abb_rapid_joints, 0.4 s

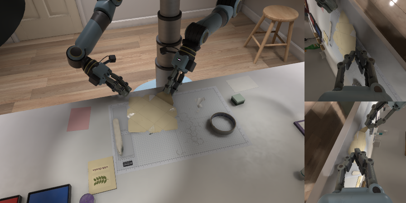R joints 35 -14 40 54 -78 -12, 507 106 31, -8 90 -44, -4 44 90, 0. L joints -17 4 117 9 -53 82, 425 236 31, 71 -9 -70, -70 11 -71, 0. Torso joints 449. Camera 918 511 580, -56 -39 -73, -54 84 -4
T_ROB_R: MoveAbsJ [35.0,-13.6,39.8,54.4,-78.1,-12.3], vmax, fine, tool0;
T_ROB_R: g_MoveTo 0.0;
T_ROB_L: MoveAbsJ [-17.1,4.1,117.3,9.0,-52.9,82.2], vmax, fine, tool0;
T_ROB_L: g_MoveTo 0.0;
Set_torso [449.3];

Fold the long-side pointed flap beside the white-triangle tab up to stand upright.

T_ROB_R: MoveAbsJ [36.7,-14.2,35.6,54.9,-75.9,-14.3], vmax, fine, tool0;
T_ROB_R: g_MoveTo 0.2;
T_ROB_L: MoveAbsJ [-19.9,0.0,118.6,7.2,-50.6,79.6], vmax, fine, tool0;
